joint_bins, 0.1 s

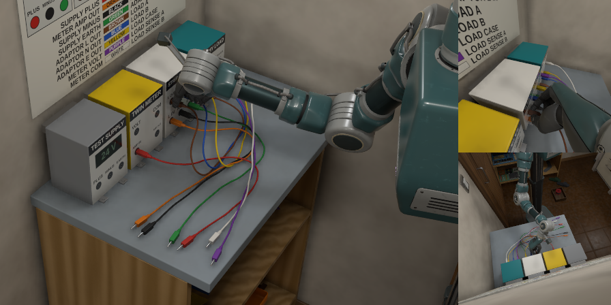R joints 17 25 -3 89 -15 -90 118, 558 -429 106, 51 -9 -85, -33 -94 -10, 0, tips 8 40 122, 16 59 126, 7 45 63, -10 43 56, -22 42 51. Torso joints 860. Base. Camera 217 921 1104, 12 -76 -63, -98 -20 6

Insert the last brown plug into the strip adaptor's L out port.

127 128 129 131 128 126 128 0 125 119 131 126 139 132 128 128 128 128 128 128 128 128 128 128 128 128 128
